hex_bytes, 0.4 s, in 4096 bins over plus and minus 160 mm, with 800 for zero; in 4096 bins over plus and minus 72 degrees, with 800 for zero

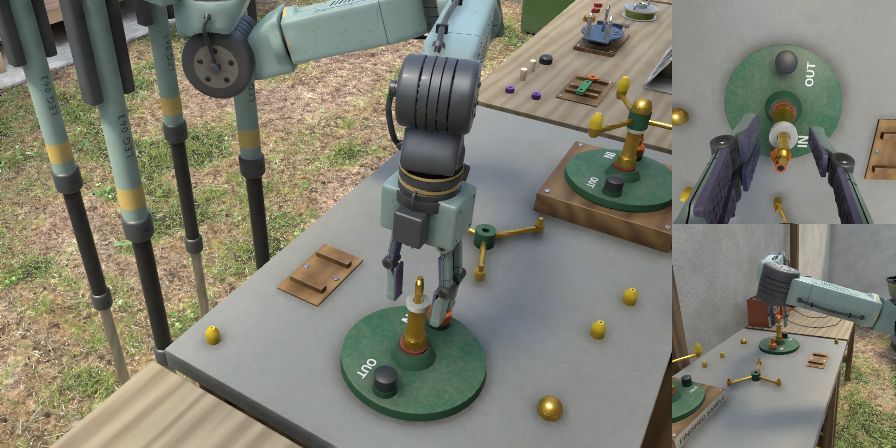R 93 499 558, 0 100 0, -85 0 53, 48. Base. Camera 612, 0 58 81, 100 0 0

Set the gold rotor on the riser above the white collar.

7D780A6EB80080080099B800800800
